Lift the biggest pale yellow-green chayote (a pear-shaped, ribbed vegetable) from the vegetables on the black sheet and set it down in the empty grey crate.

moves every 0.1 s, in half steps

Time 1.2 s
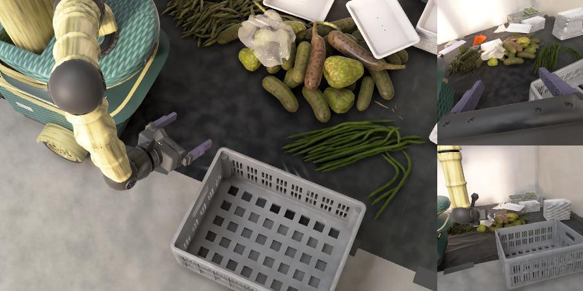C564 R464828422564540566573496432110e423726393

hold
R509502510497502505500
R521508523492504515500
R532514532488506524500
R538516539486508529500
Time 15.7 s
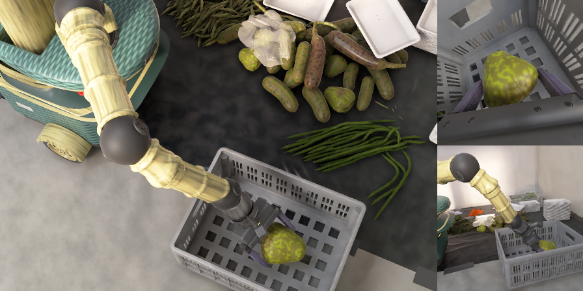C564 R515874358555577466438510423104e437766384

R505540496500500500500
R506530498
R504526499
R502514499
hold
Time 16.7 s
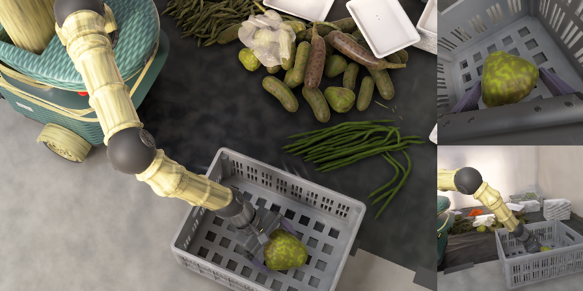C564 R516884357555577466438511423110e438775384

hold
hold
R494480502
R487458504
R483436505e494434502
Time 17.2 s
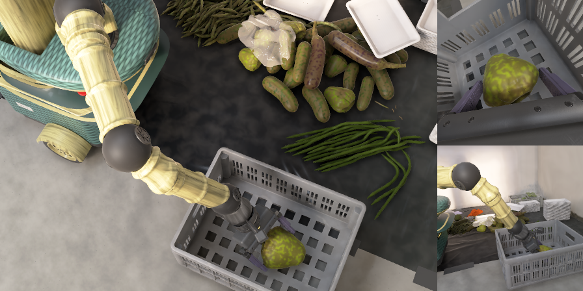C564 R514878358555577466438511423110e436771383

R481426507e491422505
R482420509e483424505
R484420509
R485416506
R487412506
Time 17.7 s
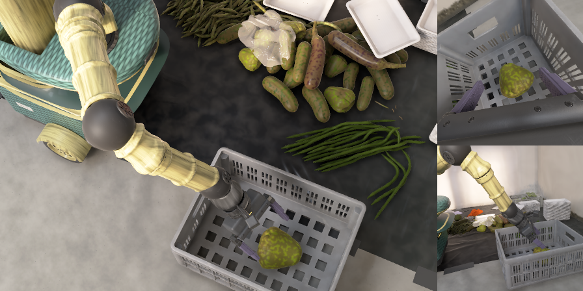C564 R510855360555576466438511423110e432749386

R490410507
R492414507
R493426506
R495444504
R497470503
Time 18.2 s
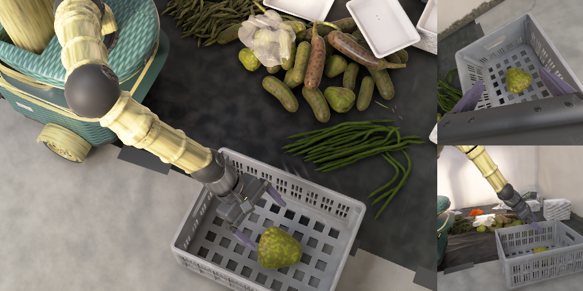C564 R508837361555577466438511422110e429729393

hold
hold
hold
hold
hold
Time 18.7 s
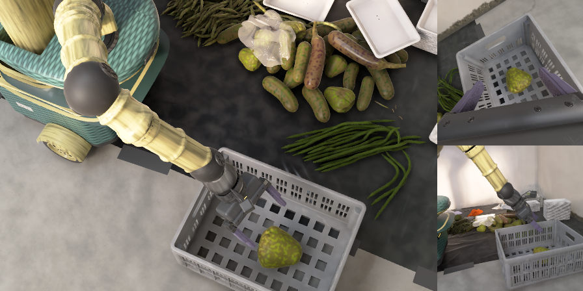C564 R508836361555577467438511422110e429728393

hold
hold
hold
hold
hold
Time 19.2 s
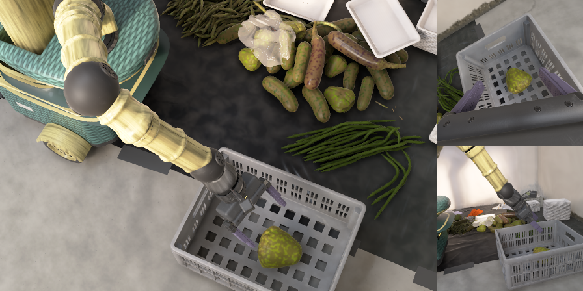C564 R508836361555577466438511422110e429728393

done
